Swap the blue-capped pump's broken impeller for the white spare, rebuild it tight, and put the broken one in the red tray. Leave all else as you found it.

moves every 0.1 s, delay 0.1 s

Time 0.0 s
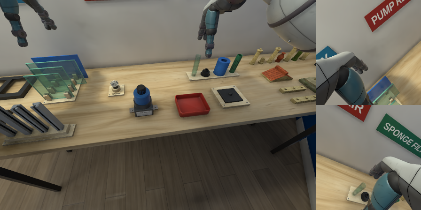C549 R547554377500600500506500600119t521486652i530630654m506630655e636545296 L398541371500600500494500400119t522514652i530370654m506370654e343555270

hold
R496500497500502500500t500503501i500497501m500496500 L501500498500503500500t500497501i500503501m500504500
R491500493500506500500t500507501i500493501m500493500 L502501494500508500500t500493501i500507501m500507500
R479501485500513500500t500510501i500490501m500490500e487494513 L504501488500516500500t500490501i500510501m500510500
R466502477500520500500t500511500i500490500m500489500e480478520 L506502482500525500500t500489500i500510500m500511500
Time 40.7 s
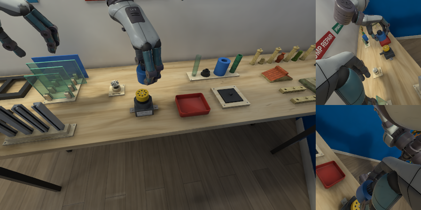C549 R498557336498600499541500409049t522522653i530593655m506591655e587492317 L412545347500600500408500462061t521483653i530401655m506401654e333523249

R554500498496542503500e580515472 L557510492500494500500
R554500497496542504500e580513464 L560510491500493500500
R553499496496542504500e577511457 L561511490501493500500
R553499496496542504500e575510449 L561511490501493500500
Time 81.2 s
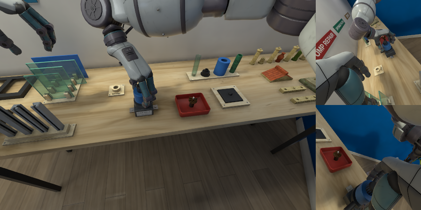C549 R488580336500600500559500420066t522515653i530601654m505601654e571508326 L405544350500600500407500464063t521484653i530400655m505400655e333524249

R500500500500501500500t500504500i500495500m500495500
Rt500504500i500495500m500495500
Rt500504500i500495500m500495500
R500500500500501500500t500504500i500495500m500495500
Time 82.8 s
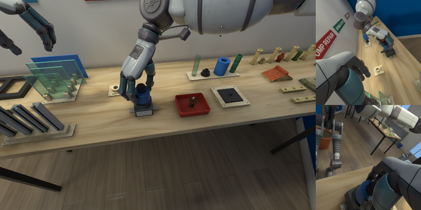C549 R488580336501600500418501443049t519522653i531593654m505590654e605500312 L405544350500600500407500464063t521484653i530400655m505400655e333524249

R501500499501548501500e523457470
R501500499501543501500e507444470
R501500498501534501500t508544486
R501500498501524501500
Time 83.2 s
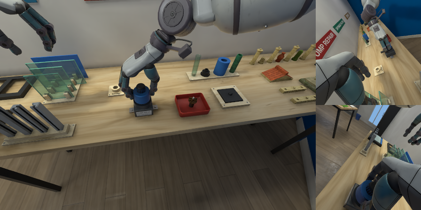C549 R488580337501600500400501502049t519522653i531592655m506590654e609480301 L405544350500600500407500464063t521484653i530400655m505400655e333524249

R501500498500517500500
R501500498500514500500e487472488
R500500498501514500500e485474489
R500501498501514500500
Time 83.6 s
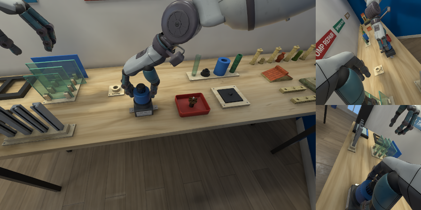C549 R488580336500600500403500524049t520522653i531593655m506590654e604468296 L405544350500600500407500464063t521484653i530400655m505400655e333524249

R500501498501514500500e472464486
R500501498500514499500e479473488
R500501498500514499500t508544487i498471492e490487493
R501501498500514500500e497495496
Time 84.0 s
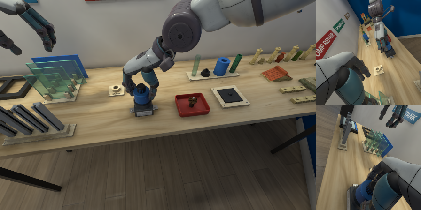C549 R488580336500600499410501543049t520522653i531593655m506590654e597459292 L405544350500600500407500464063t521484653i530400655m505400655e333524249

R500501498501515500500e499496498
R500501498501515500500e503503502
R499500498501515500500e510512506
R500500499500515500500e514519509
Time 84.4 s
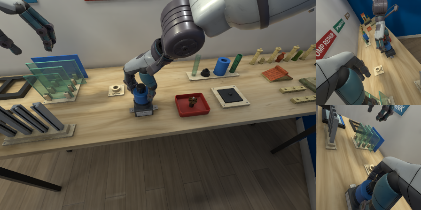C549 R488580336500600500421500562049t521522653i529593655m506590654e598460293 L405544350500600500407500464063t521484653i530400655m505400655e333524249

R500500499500515500500e514521510
R499500498501518500500e513526513
R499500498501527500500e508529518
R499500499501537500500
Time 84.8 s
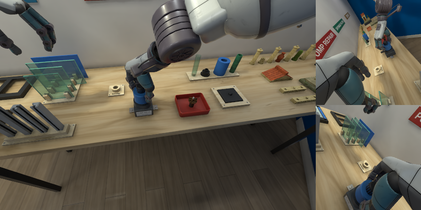C549 R488580336500600499442501581049t522522653i529593655m506590654e603470298 L405544350500600500407500464063t521484653i530400655m505400655e333524249

R499500499501546500500e466499517
R498500498501552500500e446488515
R497500499501555499500e441492518
R497500499501555499500e452521530
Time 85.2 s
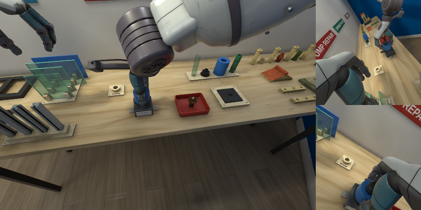C549 R488581336499600499509501600049t522522653i529593655m506589654e586469305 L405544350500600500407500464063t521484653i530400655m505400655e333524250

R498500500501554499500e464547538
R498500500500554499500
R498500500500554498500
R497500500500555498500e454502509
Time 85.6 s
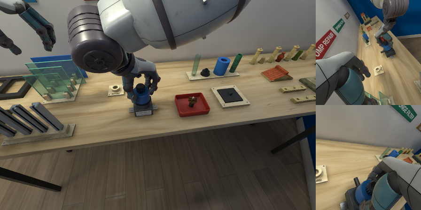C549 R488580336498600500577501564049t522522653i529593654m506589654e571482316 L405543350500600500407500464063t521484653i530400655m505400655e333524249

R498499500500548498500
R498499501500528499500
hold
R499499501500501499500
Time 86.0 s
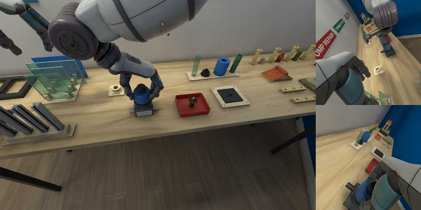C549 R488581336499600500597501525049t521522653i529593655m506589654e563483318 L405544350500600500407500464063t521484653i530400655m505400655e333524249

hold
Rt504528494i500482496m500491497
Rt500505500i500497500m500498500
R499499501500499500500t500499500i500501500m500501500
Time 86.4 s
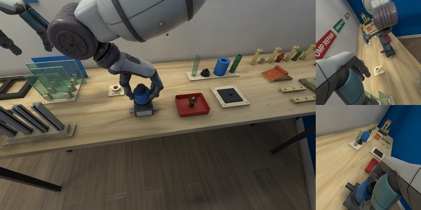C549 R488581336500600500597500525050t522521653i529594655m505590654e563483318 L405544350500600500407500464063t521484653i530400655m505400655e333524249

hold
R499500501500498499500t500500499
Rt500499500i500500499m501500500
R499500500500496500500t500496500i500503500m501503500
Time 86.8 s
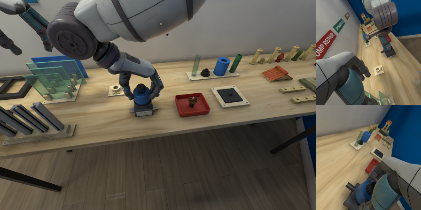C549 R488581336500600500596500526054t521519653i529596655m505592655e563483318 L405544350500600500407500464063t521484653i530400655m505400655e333524249

R500500500500489500500t500493500i500507500m501508500
R500500500500478500500t500493500i500512500m500512499
R500500500500462500500i500508500m500510499e522491493
R501500500500449500500i500503500m500505500e540503495
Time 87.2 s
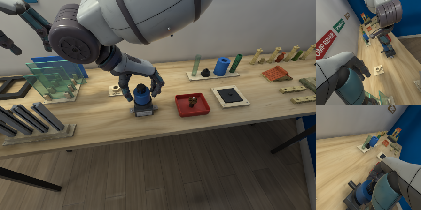C549 R488581336500600499584500555072t521512653i529607654m506603654e568482316 L405544350500600500407500464063t521484653i530400655m505400655e333524249

R501499500501443500500i500498500e555514496
R502500500500443501500i500497500
R502500500500443501500t500501500m500499500e566512485
R501499500500444501500e566513481
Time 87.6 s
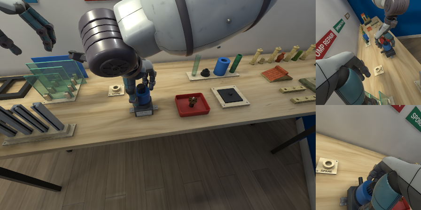C549 R488581336501600499517500598073t521511653i529604655m506604654e590486313 L405544350500600500407500464063t521484653i530400655m505400655e333524249

R500499500500446501500e563514479
R501500500500449502500
R501500500499455502500e547515481
R501500501499460502500
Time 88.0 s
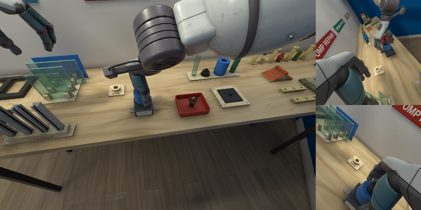C549 R488581336502600500447501585071t521512653i529604655m506604654e611492306 L405544350500600500407500464063t521484653i530400655m505400655e333524249

R500499500499463501500
R501500500499466501500e517506491
R500500501499468501500
R500500501499470501500e510519501
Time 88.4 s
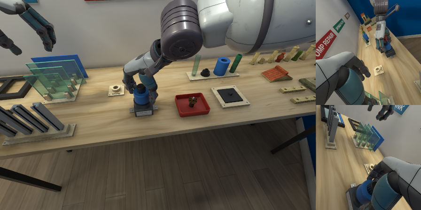C549 R488581336501600500413501549071t521512653i529604655m506604654e619495302 L405544350500600500407500464063t521484653i530400655m505400655e333524249

R500499501499470501500e513543507
R500500501499468501500e510560512
R501501501499466501500
R500500501498465501500
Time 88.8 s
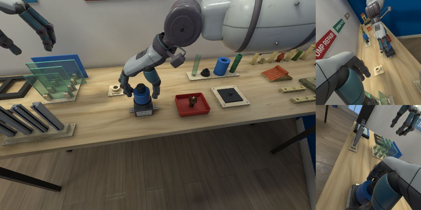C549 R488580336500600501400500506071t521512653i529604655m506604654e621514306 L405543350500600500407500464063t521484653i530400655m505400655e333524249

R499499500499462500500
R499500499499458499500e475528520
R499501499499453499500
R499500500499448499500e455518526
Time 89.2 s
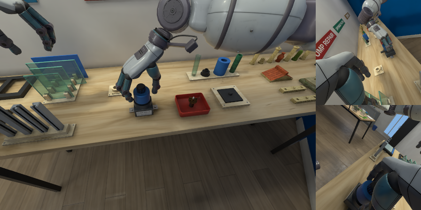C549 R488580336500600501414500449071t521512653i529604655m506604654e613526314 L405544350500600500407500464063t521484653i530400655m505400655e333524249

R499501500499444499500
R499499500499443499500e443501525
R499500499499443498500e442492522
R499499499500443498500e445490518
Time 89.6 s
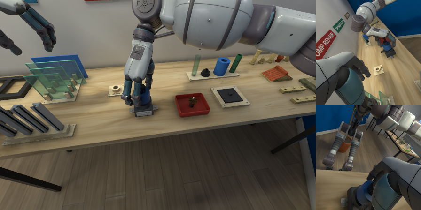C549 R488581336498600501477500403071t521512653i529604655m506604654e592529323 L405544350500600500407500464063t521484653i530400655m505400655e333524249

R499500499500442498500e447473513
R498499500501442498500e450445506
R499498499501451497500e458436499
R500499499500472497500e475459497
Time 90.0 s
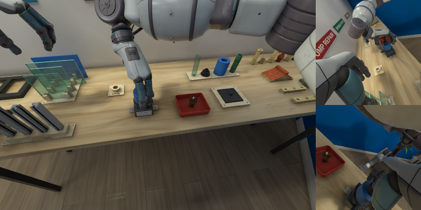C549 R488581336499600500553501415071t521512653i529604655m506604654e574512326 L405544350500600500407500464063t521484653i530400655m505400655e333524249

hold
hold
hold
hold
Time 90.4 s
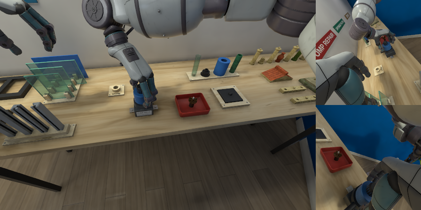C549 R488581336500600500560500420071t521512653i529604655m506604654e571509325 L405544350500600500407500464063t521484653i530400655m505400655e333524249

R499499499
R498499499
hold
hold
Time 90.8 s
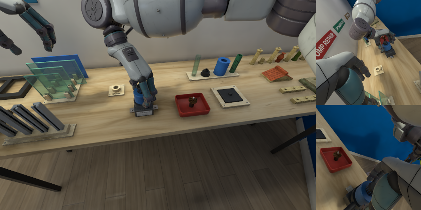C549 R488580336501600500560499420071t521512653i529604655m506604654e570509326 L405544350500600500407500464063t521484653i530400655m505400655e333524249

hold
R500500499
Rt500501500i501499500m500499500
Rt500504500i501495500m500496500
Rt500505500i500495500m500495500
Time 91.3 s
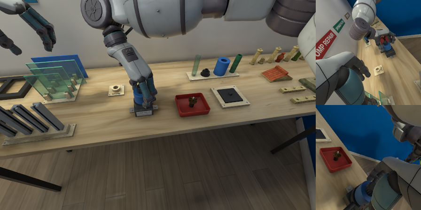C549 R488580335501600500560499420069t521513653i530602655m506603654e571509326 L405544350500600500407500464063t521484653i530400655m505400655e333524249

R500500500500501501500t500505500i500495500m500495500
Rt500504500i500495500m500495500
R500500500500501500500t500504500i500495500m500495500
R500500500t500499500i500495500m500495500
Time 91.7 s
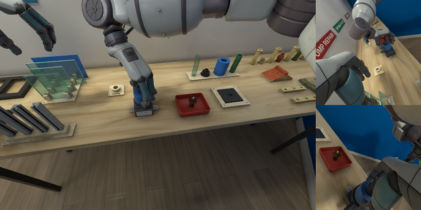C549 R488580335500600500559500419058t521518653i530596655m506596654e571509326 L405544350500600500407500464063t521484653i530400655m505400655e333524249

R500500500500501500500i500495500m500495500
R500500500500502500500i500495500m500495500
R500500500500509500500i500501500m500495500
R500500501500518500500i500501500m500495500e511500498
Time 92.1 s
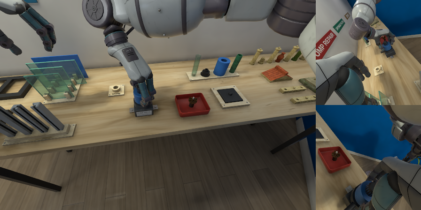C549 R488580335500600500554500416055t521516653i530593655m506590655e572509326 L405544350500600500407500464063t521484653i530400655m505400655e333524249

R501500501500533500500m500499500e522501496
R501500501500547500500t501514499i500490499m500496499e533500493
R501501501500555501500t502531495i499479496m500491497e544499489
R501500501500557501500t504545488i499471492m500485495e549495485
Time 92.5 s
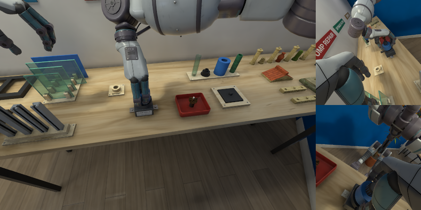C549 R488581335501600501497501400051t520519653i530591655m506589654e583508323 L405544350500600500407500464063t521484653i530400655m505400655e333524249

R502500501500558501500t505544488e553494481
R502500501500558501500t507546487i500470491m501483495e555489476
R502500501500557502500e551480472
R502500500501556502500i500469491
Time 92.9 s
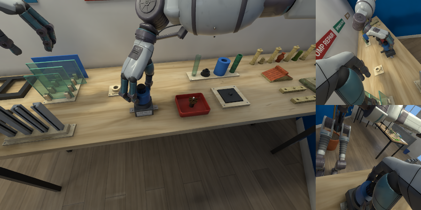C549 R487581336501600500425501434049t519520653i530591655m506589655e603503314 L405544350500600500407500464063t521484653i530400655m505400655e333524249

R503500500501552501500e533463469
R503500499500546501500e517454471
R503501499500540501500e501444472
R502501499501530501500
